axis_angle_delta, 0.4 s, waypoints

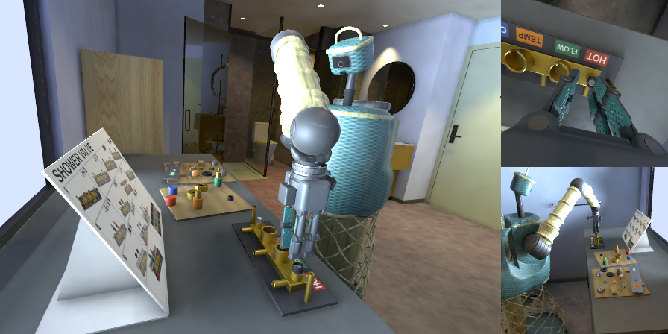R 773 210 92, 0 0 -100, 51 86 0, 28. Base. Camera 1194 411 364, -75 -61 -25, -65 76 9

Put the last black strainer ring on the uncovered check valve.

position: -7.0 -13.5 2.6; rotation: -0.03 1.00 0.04 0.1
base: 0.0 0.0 0.0
